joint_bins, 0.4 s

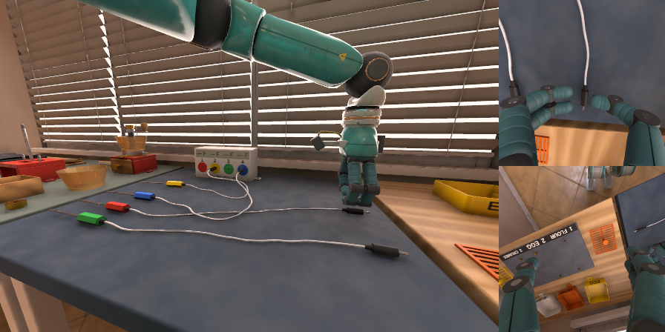R joints 140 81 -87 109 119 -97 -32, 445 -222 259, 0 0 -100, 0 100 0, 126, tips 0 -75 146, 12 74 147, -12 74 147. L joints 124 47 -102 87 -74 70 84, 548 81 30, -1 0 -100, 92 38 -1, 23, tips 0 20 130, 12 -20 131, -12 -19 131. Torso joints 391. Base. Head 37 12. Camera 171 55 170, 79 58 -21, 60 -80 0

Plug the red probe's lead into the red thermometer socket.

128 128 128 128 128 128 128 255 128 128 128 128 128 128 128 128 128 127 125 128 126 128 128 126 46 128 128 128 128 128 128 128 128 128 128 128 128 128 128 128
